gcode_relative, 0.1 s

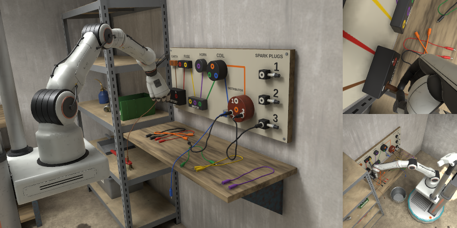R 752 493 952, 43 71 -56, 6 -64 -76, 0, tips 23 57 154, 26 78 158, 9 62 96, -14 59 85, -31 57 77. Base. Camera -118 -1049 1315, 49 83 -26, 85 -52 -7

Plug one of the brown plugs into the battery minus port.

G91 G1 X1.0 Y0.0 Z0.1 A0.0 B0.0 C0.0 S0.3
M100 (middle) 0.1 1.0 -0.6
